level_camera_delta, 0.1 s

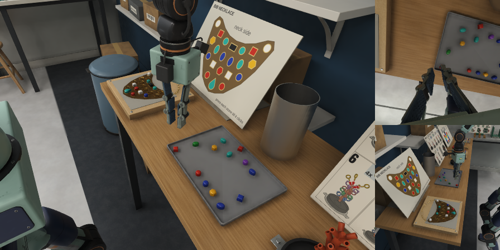R -22 388 505, 0 100 1, 85 0 -53, 20. Base. Camera 489, 1 63 77, 100 -2 0

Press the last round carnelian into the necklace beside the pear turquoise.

R523511461499519499500 B500500500
